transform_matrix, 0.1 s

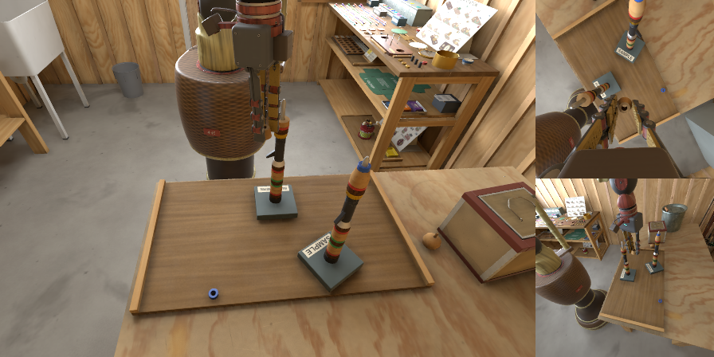R 575 255 326, 1 7 -100, 99 -17 0, 29. Camera 1018 332 622, -72 -10 -69, -18 98 4
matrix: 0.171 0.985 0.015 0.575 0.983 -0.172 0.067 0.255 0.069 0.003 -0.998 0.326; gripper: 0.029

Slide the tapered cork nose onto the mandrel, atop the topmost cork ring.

matrix: 0.172 0.985 0.007 0.543 0.983 -0.172 0.067 0.268 0.068 -0.004 -0.998 0.369; gripper: 0.023
